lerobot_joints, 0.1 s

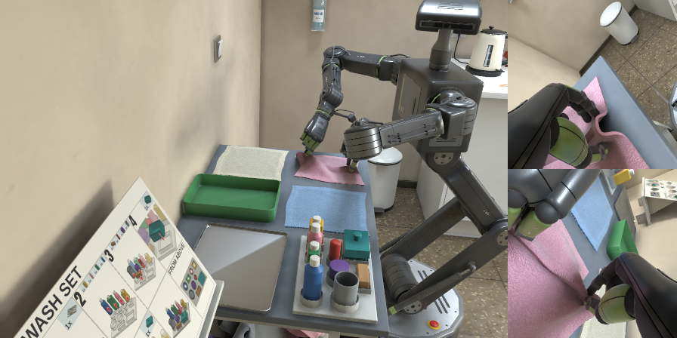R joints 89 51 -107 131 43 -44 13, 413 -92 63, 43 -11 -90, 22 97 -1, 0, tips 14 44 123, 16 59 125, 7 45 63, -10 43 56, -22 42 51. L joints 86 23 -112 132 47 -41 18, 252 -53 23, 20 -6 -98, 22 97 -1, 38, tips 15 -20 124, 24 -72 125, 6 -73 125, -10 -40 66, -21 -39 60. Torso joints 369. Base. Camera 690 1441 818, -5 -88 -47, -100 5 1
{"right_j1.pos": 88.7, "right_j2.pos": 50.9, "right_j3.pos": -107.0, "right_j4.pos": 130.6, "right_j5.pos": 42.8, "right_j6.pos": -44.4, "right_j7.pos": 13.2, "right_grip.pos": 0, "right_thumb_x.pos": 13.9, "right_thumb_y.pos": 43.7, "right_thumb_z.pos": 122.6, "right_index_x.pos": 15.9, "right_index_y.pos": 59.3, "right_index_z.pos": 124.7, "right_middle_x.pos": 6.8, "right_middle_y.pos": 45.0, "right_middle_z.pos": 62.8, "right_ring_x.pos": -10.1, "right_ring_y.pos": 43.4, "right_ring_z.pos": 55.7, "right_little_x.pos": -21.8, "right_little_y.pos": 41.8, "right_little_z.pos": 51.0, "left_j1.pos": 85.8, "left_j2.pos": 22.9, "left_j3.pos": -112.2, "left_j4.pos": 131.6, "left_j5.pos": 47.3, "left_j6.pos": -40.8, "left_j7.pos": 18.3, "left_grip.pos": 39, "left_thumb_x.pos": 15.3, "left_thumb_y.pos": -19.7, "left_thumb_z.pos": 124.2, "left_index_x.pos": 23.6, "left_index_y.pos": -72.3, "left_index_z.pos": 125.3, "left_middle_x.pos": 6.0, "left_middle_y.pos": -72.6, "left_middle_z.pos": 125.3, "left_ring_x.pos": -9.6, "left_ring_y.pos": -40.5, "left_ring_z.pos": 66.1, "left_little_x.pos": -20.8, "left_little_y.pos": -39.5, "left_little_z.pos": 59.5, "t1.pos": 369.1, "forward.pos": 0.0, "left.pos": 0.0, "turn_left.pos": 0.0}

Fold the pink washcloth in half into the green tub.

{"right_j1.pos": 88.7, "right_j2.pos": 50.9, "right_j3.pos": -107.0, "right_j4.pos": 130.6, "right_j5.pos": 42.8, "right_j6.pos": -44.4, "right_j7.pos": 13.2, "right_grip.pos": 0, "right_thumb_x.pos": 17.6, "right_thumb_y.pos": 57.5, "right_thumb_z.pos": 117.4, "right_index_x.pos": 18.9, "right_index_y.pos": 44.3, "right_index_z.pos": 118.7, "right_middle_x.pos": 6.7, "right_middle_y.pos": 45.0, "right_middle_z.pos": 62.8, "right_ring_x.pos": -10.1, "right_ring_y.pos": 43.2, "right_ring_z.pos": 55.5, "right_little_x.pos": -21.1, "right_little_y.pos": 40.9, "right_little_z.pos": 51.7, "left_j1.pos": 85.8, "left_j2.pos": 22.9, "left_j3.pos": -112.2, "left_j4.pos": 131.6, "left_j5.pos": 47.3, "left_j6.pos": -40.9, "left_j7.pos": 18.3, "left_grip.pos": 31, "left_thumb_x.pos": 15.3, "left_thumb_y.pos": -23.7, "left_thumb_z.pos": 124.2, "left_index_x.pos": 23.6, "left_index_y.pos": -67.3, "left_index_z.pos": 125.3, "left_middle_x.pos": 6.0, "left_middle_y.pos": -67.6, "left_middle_z.pos": 125.3, "left_ring_x.pos": -9.7, "left_ring_y.pos": -40.5, "left_ring_z.pos": 66.7, "left_little_x.pos": -20.6, "left_little_y.pos": -39.5, "left_little_z.pos": 59.6, "t1.pos": 369.1, "forward.pos": 0.2, "left.pos": -0.1, "turn_left.pos": 0.0}
